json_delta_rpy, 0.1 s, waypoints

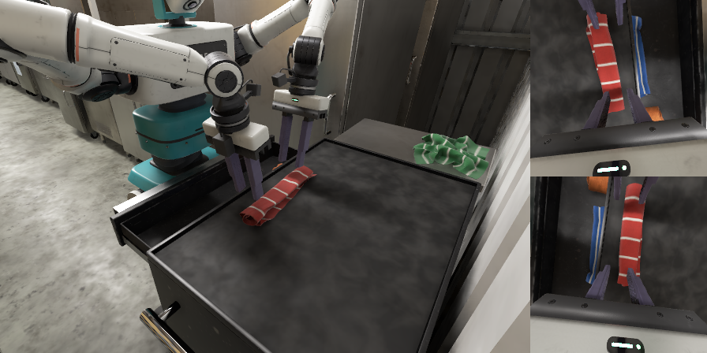R 424 -139 1018, 1 21 -98, 100 0 1, 40. L 424 28 1021, 1 -21 -98, -100 0 -1, 41. Base. Camera 780 -538 1382, -52 67 -53, 79 61 0

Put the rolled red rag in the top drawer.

{"right": {"position": {"x": 7.0, "y": -0.9, "z": -10.0}}, "left": {"position": {"x": 0.0, "y": 0.0, "z": -10.0}, "rotation": {"roll": 0.1, "pitch": -0.1, "yaw": 0.0}}, "base": {"forward": 0.4, "left": 0.0, "turn_left": 0.0}}
